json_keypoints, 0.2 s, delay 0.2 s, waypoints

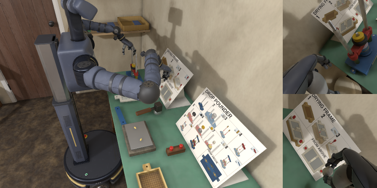R 513 -120 221, 2 -5 -100, 94 35 0, 18, tips 15 29 124, 24 62 125, 5 62 125, -10 42 56, -22 42 51. L 420 441 151, 0 1 -100, -90 43 0, 70, tips 14 -4 124, 24 -89 125, 6 -89 125, -10 -40 66, -22 -39 60. Base. Camera 116 -995 837, 23 76 -61, 96 -27 2
{"right": {"points": [511.0, -113.8, 340.4, 495.8, -126.7, 220.6, 530.9, -113.5, 220.5], "thumb": [15.3, 29.5, 124.3], "index": [23.7, 62.3, 125.2], "middle": [5.5, 61.7, 125.1], "ring": [-10.4, 42.4, 55.9], "little": [-21.9, 41.5, 50.6]}, "left": {"points": [419.6, 440.7, 271.4, 378.7, 460.6, 151.6, 460.3, 422.2, 151.3], "thumb": [14.4, -3.7, 124.5], "index": [24.1, -88.6, 125.2], "middle": [6.4, -89.2, 125.4], "ring": [-9.9, -40.3, 65.7], "little": [-21.6, -39.1, 59.6]}, "base": [0.0, 0.0, 0.000]}

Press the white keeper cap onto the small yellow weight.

{"right": {"points": [504.4, -12.8, 340.3, 497.1, -23.8, 220.5, 517.1, -12.7, 220.4], "thumb": [17.2, 45.9, 118.9], "index": [22.2, 52.9, 122.3], "middle": [5.4, 53.6, 121.9], "ring": [-10.6, 42.6, 55.8], "little": [-21.1, 40.7, 51.3]}, "left": {"points": [419.2, 439.4, 271.3, 379.0, 460.5, 151.4, 460.0, 421.7, 151.1], "thumb": [14.5, -3.4, 124.5], "index": [24.1, -88.8, 125.2], "middle": [6.4, -88.8, 125.4], "ring": [-10.0, -40.3, 65.2], "little": [-21.1, -39.3, 59.7]}, "base": [0.1, 0.0, 0.000]}
